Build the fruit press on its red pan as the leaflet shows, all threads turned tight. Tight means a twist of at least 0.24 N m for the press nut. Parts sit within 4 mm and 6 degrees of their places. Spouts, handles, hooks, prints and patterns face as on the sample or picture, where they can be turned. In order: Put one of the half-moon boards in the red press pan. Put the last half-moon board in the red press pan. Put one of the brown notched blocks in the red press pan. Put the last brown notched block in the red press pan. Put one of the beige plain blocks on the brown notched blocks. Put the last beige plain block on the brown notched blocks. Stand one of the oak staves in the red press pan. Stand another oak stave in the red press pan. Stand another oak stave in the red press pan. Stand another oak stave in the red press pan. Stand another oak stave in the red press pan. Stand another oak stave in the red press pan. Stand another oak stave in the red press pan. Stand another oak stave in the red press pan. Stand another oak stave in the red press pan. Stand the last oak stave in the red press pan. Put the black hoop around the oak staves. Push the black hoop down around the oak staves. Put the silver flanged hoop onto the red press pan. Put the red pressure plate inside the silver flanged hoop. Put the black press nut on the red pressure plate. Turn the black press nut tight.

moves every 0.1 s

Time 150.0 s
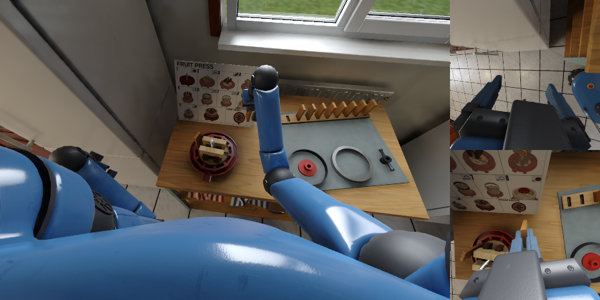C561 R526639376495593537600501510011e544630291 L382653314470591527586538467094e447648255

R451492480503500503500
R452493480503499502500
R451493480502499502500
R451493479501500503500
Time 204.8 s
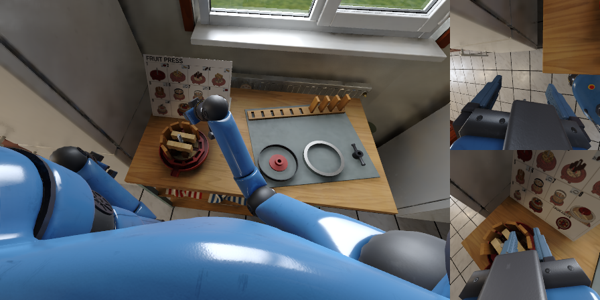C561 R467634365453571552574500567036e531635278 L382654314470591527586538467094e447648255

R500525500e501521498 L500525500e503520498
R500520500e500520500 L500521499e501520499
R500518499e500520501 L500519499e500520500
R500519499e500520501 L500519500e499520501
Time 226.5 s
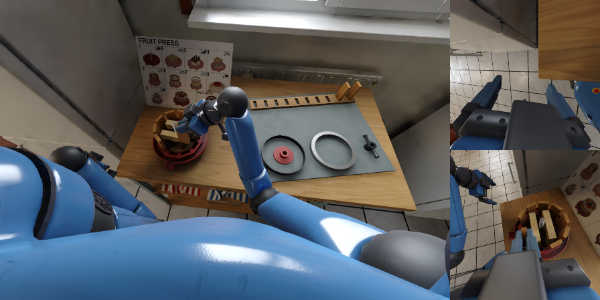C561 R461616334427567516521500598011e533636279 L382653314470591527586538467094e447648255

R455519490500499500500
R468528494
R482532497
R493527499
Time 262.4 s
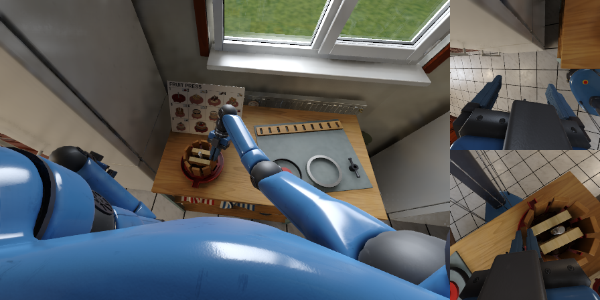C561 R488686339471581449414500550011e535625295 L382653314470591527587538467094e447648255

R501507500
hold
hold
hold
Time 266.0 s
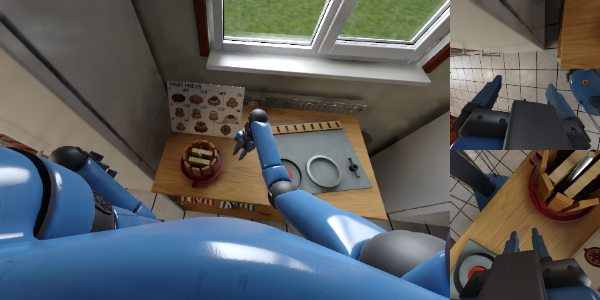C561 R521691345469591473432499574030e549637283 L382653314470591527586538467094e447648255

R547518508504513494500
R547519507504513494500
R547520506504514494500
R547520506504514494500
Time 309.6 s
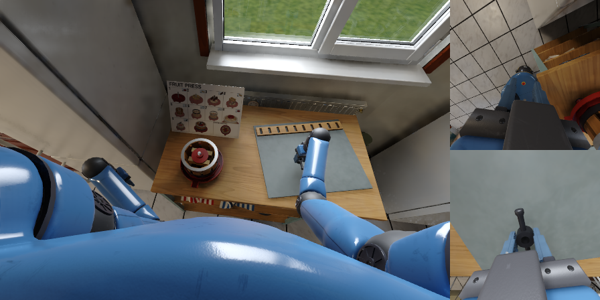C561 R602709348500600500600500509035e570640273 L389696307500600499567501574036e448648254

R449486500
R449486501500499501500
R448485500
R448484500500499500500
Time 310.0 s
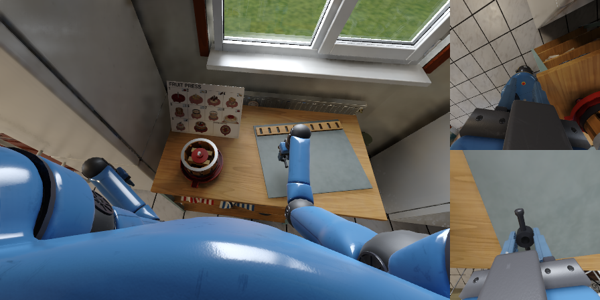C561 R576702348500600500599500510035e562643269 L389696307500600499567501574036e447648254

R448483500
R448482501500499501500
R449482501
R449482500500499501500
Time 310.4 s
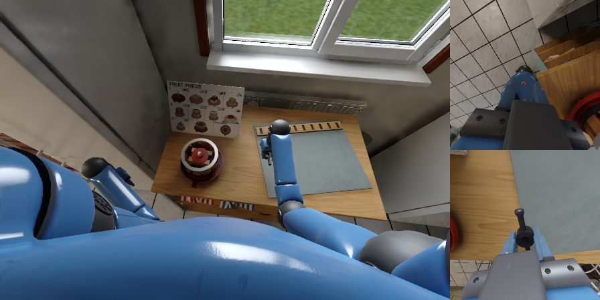C561 R553695348500600500599500512035e556643268 L389696307500600499567501574036e448648254

R449481500
R449480500500499500500
R450480500
R450481500499499501500
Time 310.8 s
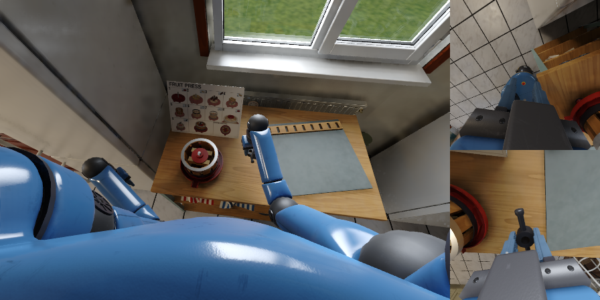C561 R530686348501600501599499513035e549642271 L389696307500600499567501574036e448648254

R449482500
R449483500500499500500
R449484500
R448486500500499501500
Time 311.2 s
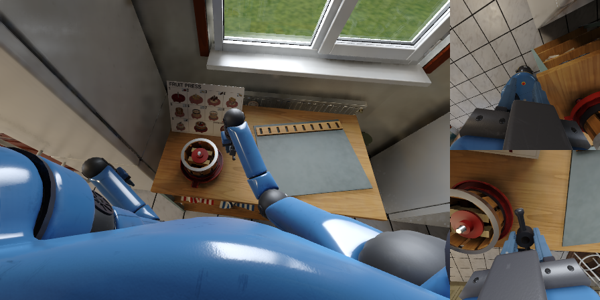C561 R508679348501600500599499514035e539638277 L389696307500600499567501574036e448648254

R447488500500498501500
R447490500
R447495500
R449501500
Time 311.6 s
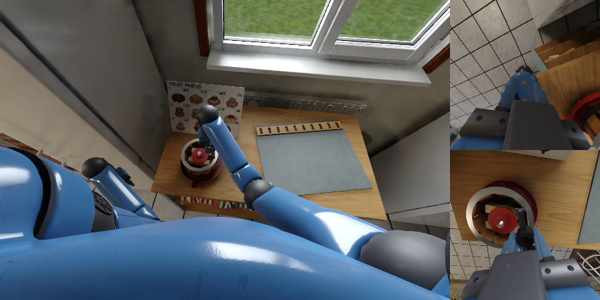C561 R484676348500600500599500516035e527631283 L389696307500600499567501574036e448648254

R460508500
R472514500
R486516500
R496514500
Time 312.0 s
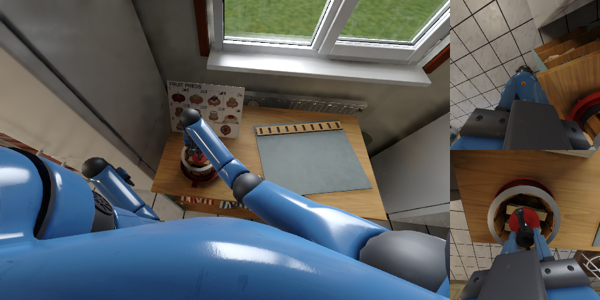C561 R471680348500600500599500516035e520626285 L390696307500600499567501574036e448648254

R501508500
R502502500500499500500
R501499500
hold
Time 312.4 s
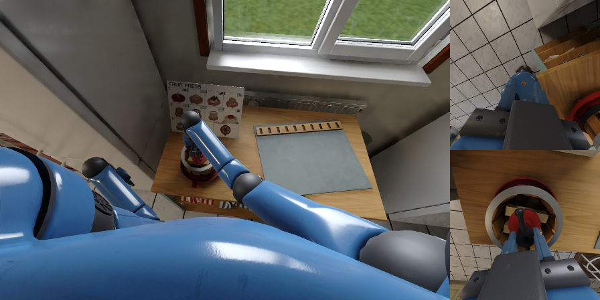C561 R471683348500600500599500517035e520626285 L389696307500600499567501574036e448648254

hold
hold
hold
R500500500500504500500
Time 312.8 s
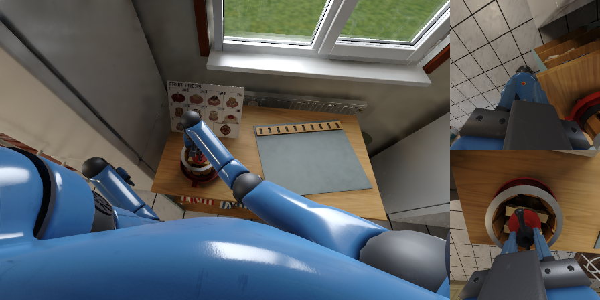C561 R471683348500600500599500516035e520626285 L389696307500600499567501574036e448648254

R499502500501506500500
R499503500501504500500
R500503499
R500502499
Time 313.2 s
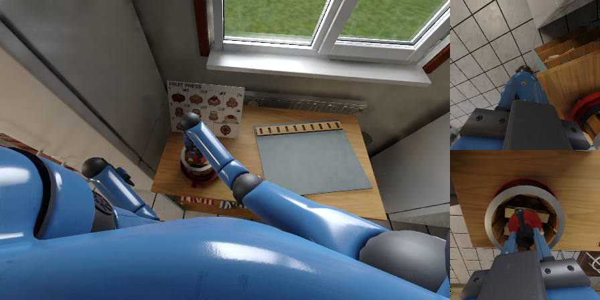C561 R470685348500600501599500511035e520626285 L389696307500600499567501574036e448648254

R500502500500501500500
R500501500500506500500
R500501500500511500500
R500501500500513500500
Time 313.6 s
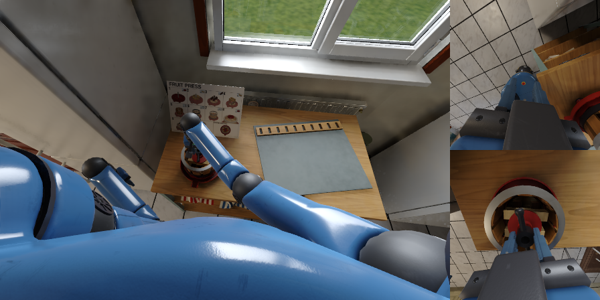C561 R470685349500600501600500500035e520626286 L389696308500600499567501574036e448648254

R500501500500514500500
R500501500500516500500
R500501500500517500500
R500501500500518500500
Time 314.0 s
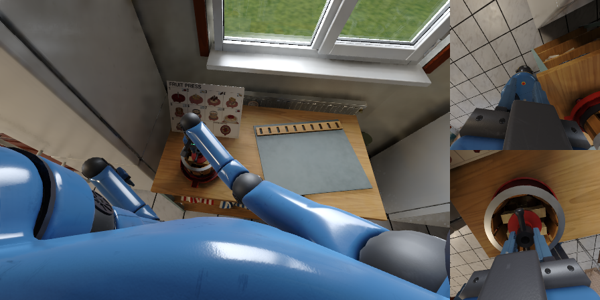C561 R470685349500600500597500475035e520626286 L389696307500600499567501574036e448648254

R500501500500518500500
R499501500500518500500
R499501500500518500500
R499501500500517500500
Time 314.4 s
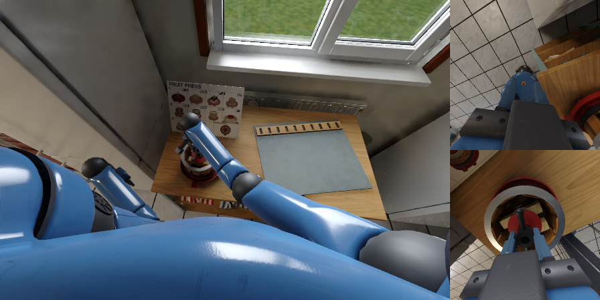C561 R470685349500600500587500450035e519626286 L389696308500600499567501574036e447648254

R500501500500517500500
R500501500500518500500
R500500500500518500500
R499500500500518500500
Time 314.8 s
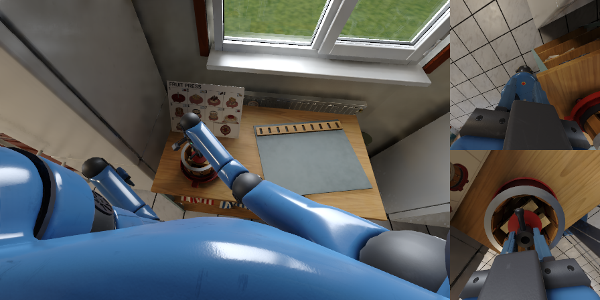C561 R470685349501600500570500428035e520626286 L389696307500600499567501574036e448648254

R499500500500518500500
R499500500500516500500
R499500500500515500500
R500500500500515500500
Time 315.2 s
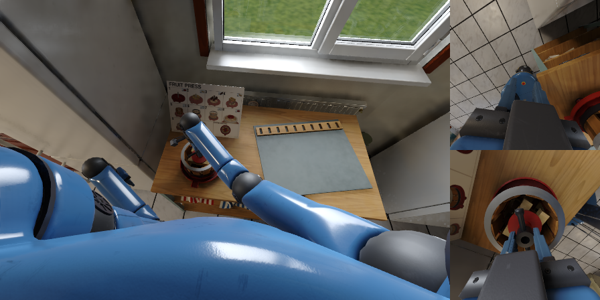C561 R470686349501600500550500413035e519625286 L389696307500600499567501574036e447648254

R500500500500513500500
R500500500500508500500
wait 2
R499501500500500500511
hold
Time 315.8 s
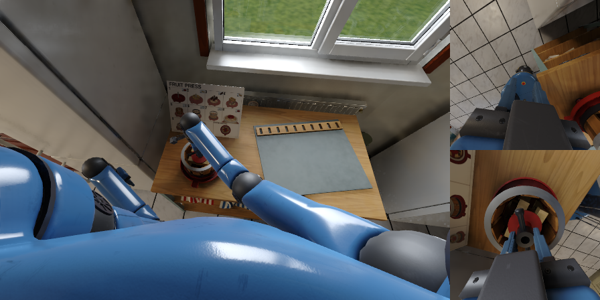C561 R470686349501600500541500409035e519625286 L389696308500600499567501574036e447648254

hold
hold
hold
hold
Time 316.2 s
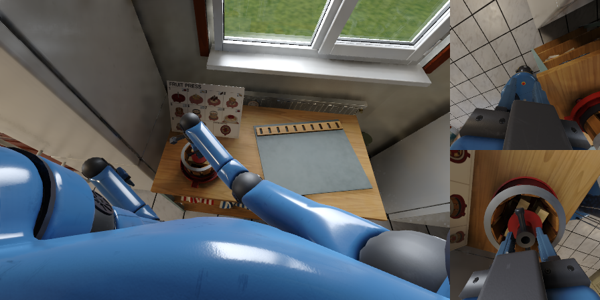C561 R470686349501600500541500409046e519625286 L389696307500600499567501574036e448648254

R501498500
R501493500
R501488500500500500474
R500486501
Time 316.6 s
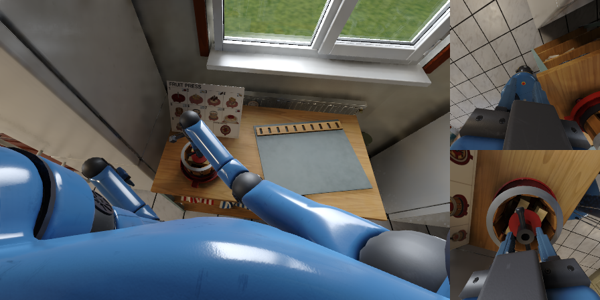C561 R470682349501600500541500409046e519625286 L389696307500600499567501574036e448648254

R498487504500500500460
R495491512500500500460
R492496519500500500460
R492500522500500500469
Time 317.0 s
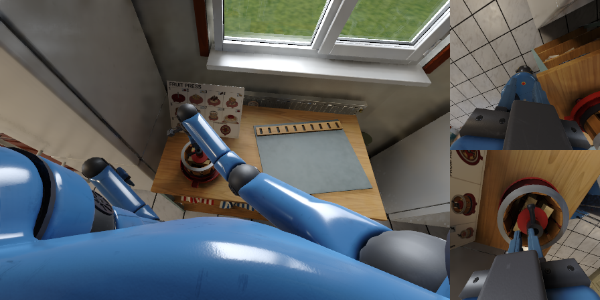C561 R468679355501600500541500409009e517620290 L389696307500600499567500574036e448648254

R496504521
R504509513
R513512505
R522510497500497501500
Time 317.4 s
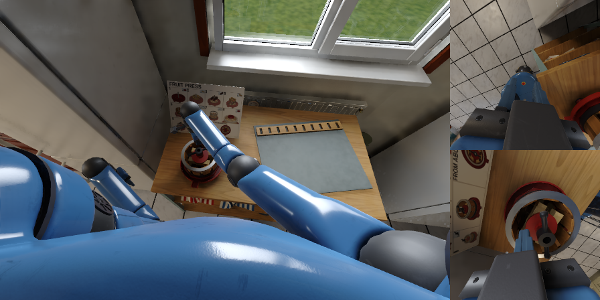C561 R471684360501600500542500409000e516616295 L390696307500600499567500574036e448648254

R526505490500494501500
R525503480501493500500
R520501470501493499500
R508500463500493499500
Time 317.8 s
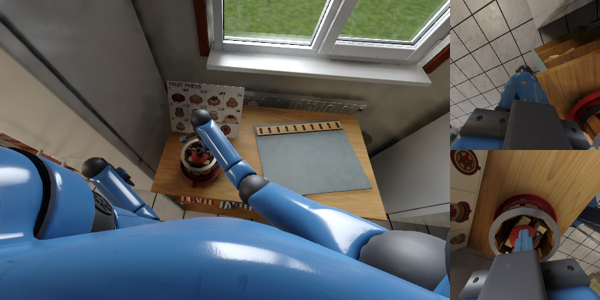C561 R480684350500600501551501414000e525629285 L389696307500600499567501574036e447648254

R494501462499493500500
R479501469499493500500
R467500480500493499500
R462500496500493500500
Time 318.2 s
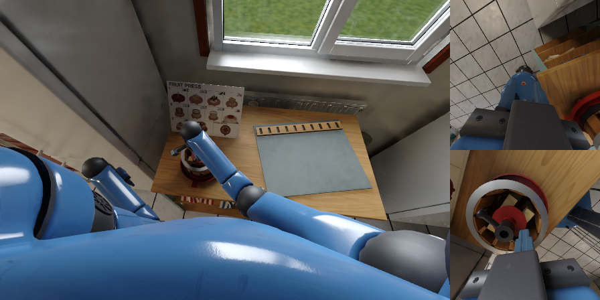C561 R470685339500600501560500420000e523632278 L389695308500600499567501574036e447648255

R463500511499493500500
R472500525499493500500
R483500534500493501500
R501499537500493501500
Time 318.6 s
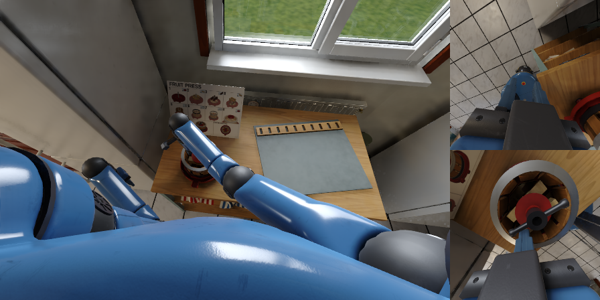C561 R460685350500600500568500427000e513619288 L390696307500600499567500574036e448648254

R516499535500493500500
R529500524501493500500
R537500512501493500500
R538501495500493500500
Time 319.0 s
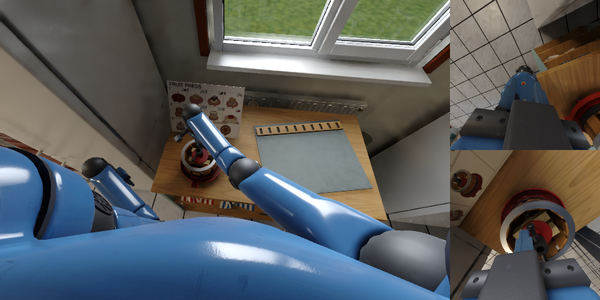C561 R473685359500600500576500435000e517618294 L389696307500600499567501574036e448648254

R533500481500493500500
R522501468500493500500
R508501461500493500500
R491501462500493499500
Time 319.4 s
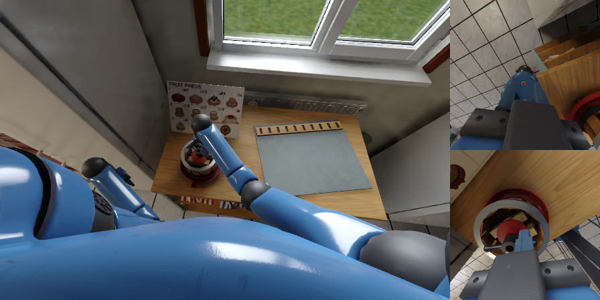C561 R480685345500600501582501443000e526632281 L389696307500600499567501574036e447648254

R477501468500493499500
R466501481499492500500
R462500497499493500500
R465500514499493500500
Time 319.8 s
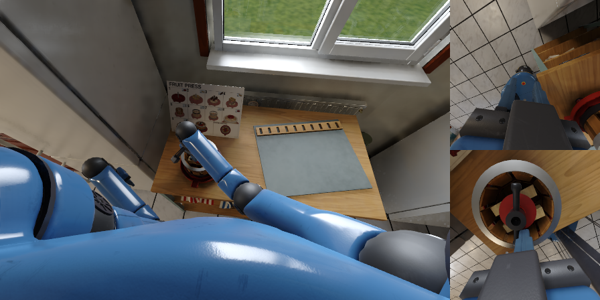C561 R466686340501600500588500453000e520630279 L389696308500600499567501574036e448648254

R471500526500493500500
R486499535500493501500
R502499538500493501500
R518500533500493501500
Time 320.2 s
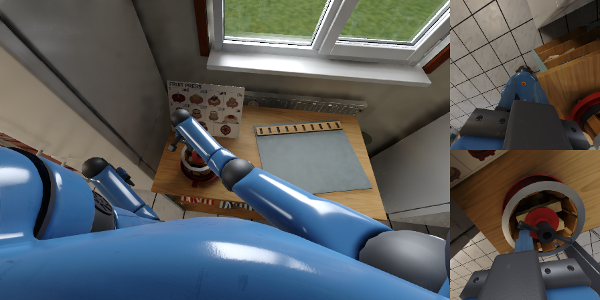C561 R462686355500600500593500463000e512615292 L390696307500600499567500574036e448648254

R530500524501493500500
R537500509501493500500
R538500494500493500500
R532501478500493500500
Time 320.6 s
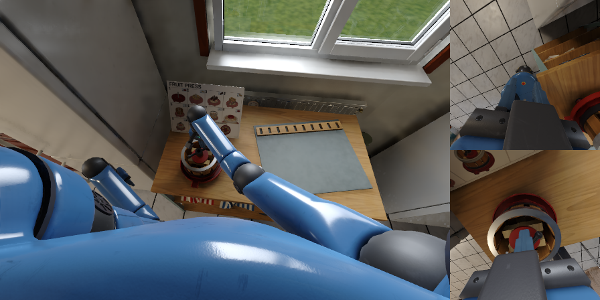C561 R477686356500600500596500473000e520622291 L389696307500600499567501574036e448648254

R521501467500493500500
R505501461500493499500
R490501462500493499500
R476501471499493500500
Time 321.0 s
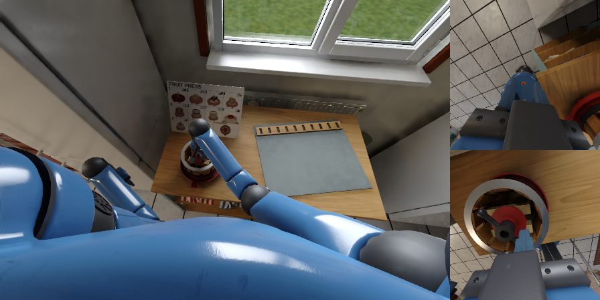C561 R477686341500600501599500484000e526633279 L389695307500600499567501574036e447648254

R466500482499493500500
R462500499500493500500
R464500514500493500500
R474500528500493500500
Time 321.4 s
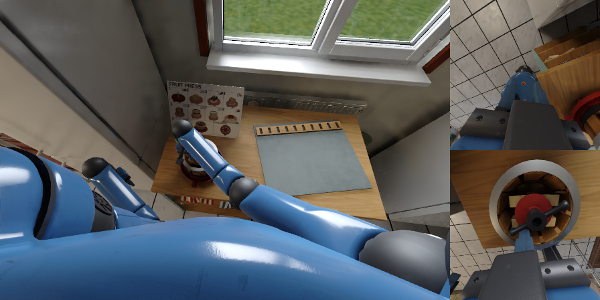C561 R462687343500600500600500495000e517627282 L389696308500600499567501574036e448648254

R487500536500493500500
R504499537500493500500
R519499533500493501500
R532500522500493501500
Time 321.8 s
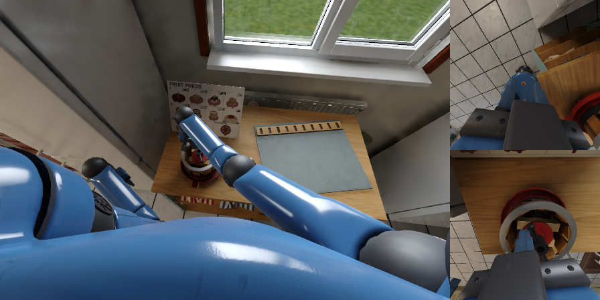C561 R466686358500600500600500505000e513614294 L390696307500600499567500574036e448648254

R538500508501493500500
R537501491501493500500
R531501477500493500500
R519501466500493499500
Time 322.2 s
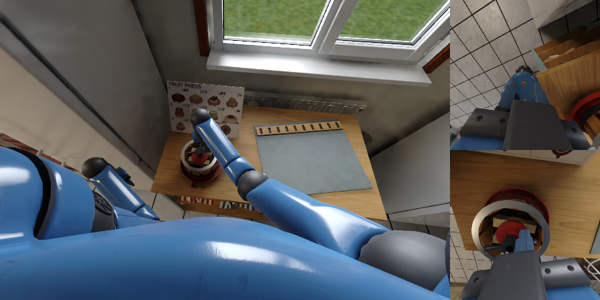C561 R480687353499600501599501516000e524626288 L389696307500600499567501574036e447648254

R505501460500493499500
R488501463499493500500
R474501471499493500500
R465501485500493499500
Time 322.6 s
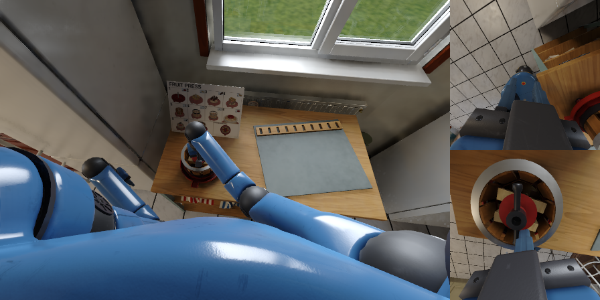C561 R473687339500600501596500527000e525633278 L389696308500600499567501574036e447648254

R462501499500492499500
R467499512499492500500
R476499520499493501500
R486500520500494501500
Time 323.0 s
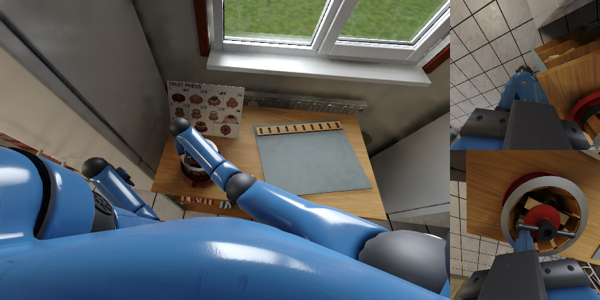C561 R460687345500600500593500538000e515624285 L390696307500600499567500574036e448648254

R494500516501493500500
R498499511501493500500
R500499506500494501500
R501500502500496500500
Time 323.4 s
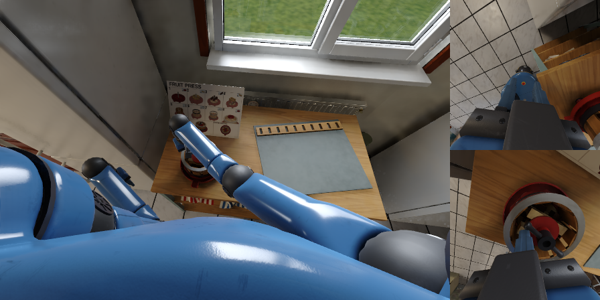C561 R459687349500600500589500546000e512618289 L389696307500600499567501574036e448648254

R500500501
hold
R500499500
hold
hold
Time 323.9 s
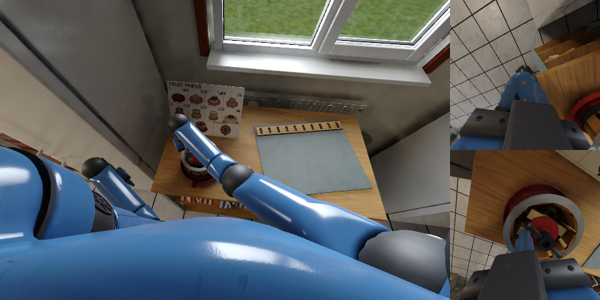C561 R459687349500600500588500547000e512618289 L389696307500600499567501574036e448648254

R500496498
R501492496500500500530
R502489496
R505487498500500500540
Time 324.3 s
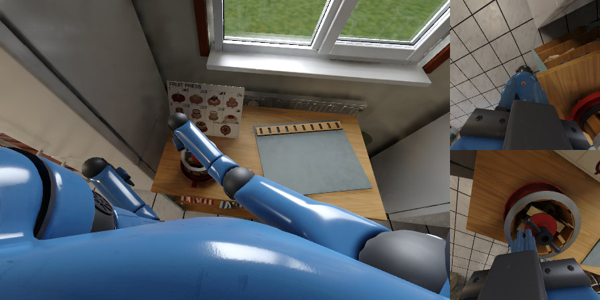C561 R460683348500600501588500547012e513620288 L389696307500600499567501574036e448648254

R515490501500500500540
R524495503500500500531
R524500502
R518503502
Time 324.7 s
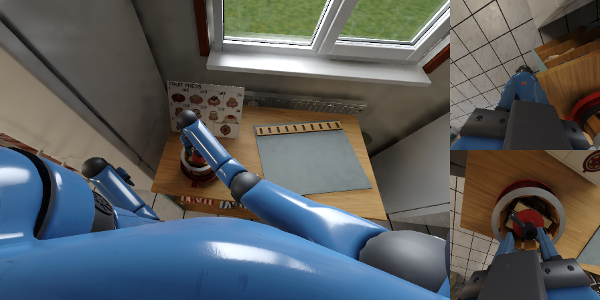C561 R469682348500600501588500547050e518625286 L389696307500600499567501574036e448648254

R509509501
R503514500
R500513500
R499510500500503500500
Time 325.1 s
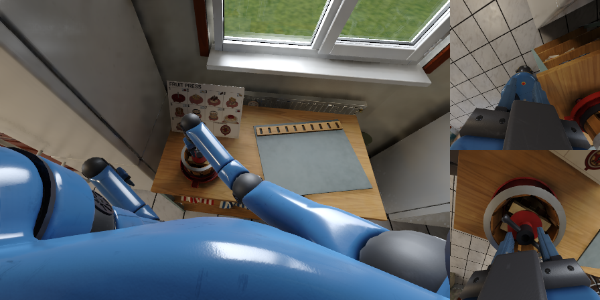C561 R470687349500600500589500547050e520626285 L389696307500600499567500574036e448648254

R500506500500518500500
R500501500500535500500
R500499500500546501500
R500499500500551501500
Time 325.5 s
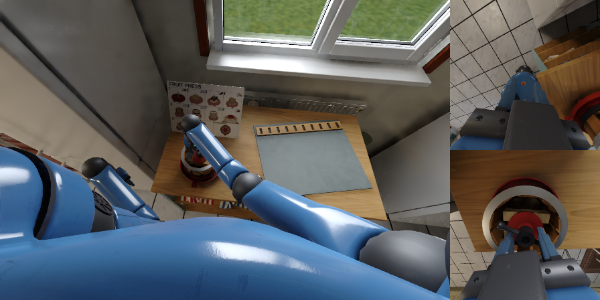C561 R470688349500600500600500493050e520626286 L389696307500600499567501574036e448648254

R500500499500552500500
R500500499500550500500
R500500499500543500500
R500500500500536500500
